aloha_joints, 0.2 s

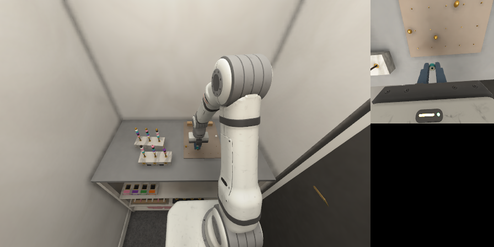R joints -8 24 127 -1 29 9, 465 59 972, 1 -1 -100, 0 -100 1, 15. Torso joints 581. Base. Camera 6 148 1617, 72 -2 -69, -3 -100 0
[-0.148, 0.416, 2.222, -0.015, 0.498, 0.163, 0.13, 0.581, 0.000, 0.000, 0.000]

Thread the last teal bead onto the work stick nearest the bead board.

[-0.256, 0.372, 2.193, -0.004, 0.572, 0.262, 0.12, 0.581, 0.000, 0.000, 0.000]
